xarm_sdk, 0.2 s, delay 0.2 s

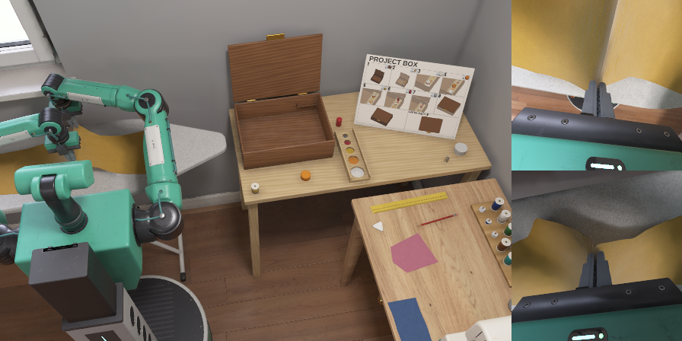R 616 95 995, 1 -1 -100, 2 -100 1, 2. L 449 93 997, 0 -1 -100, 4 -100 1, 2. Base. Camera -728 -446 2430, 57 -7 -82, -15 -99 -3
right.set_servo_cartesian([616.2, 95.1, 994.6, 179.5, -0.3, 1.2])
right.set_gripper_position(16)
left.set_servo_cartesian([448.6, 92.7, 997.5, 179.6, -0.1, 2.1])
left.set_gripper_position(16)
base.move(0.0, 0.0, 0.0)

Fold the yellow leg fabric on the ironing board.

right.set_servo_cartesian([615.8, 76.0, 1095.1, 179.5, -0.3, 0.4])
right.set_gripper_position(0)
left.set_servo_cartesian([448.0, 74.8, 1098.7, 179.5, 0.1, 1.2])
left.set_gripper_position(0)
base.move(0.0, -0.1, 0.0)
